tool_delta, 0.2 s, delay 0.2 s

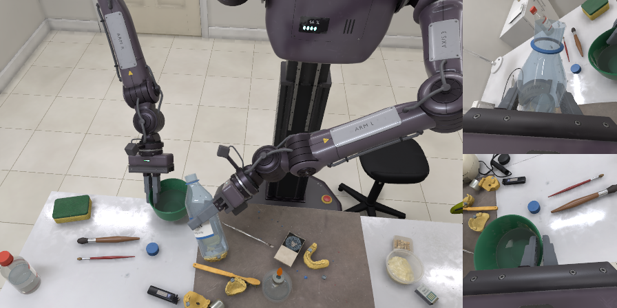R -212 837 585, 2 76 -65, -97 17 17, 9. L -80 733 454, -79 47 -39, 4 68 73, 57. Camera 913, 0 75 66, 100 0 0

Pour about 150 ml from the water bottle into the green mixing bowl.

R489503511500500500498 L500500499499501497496
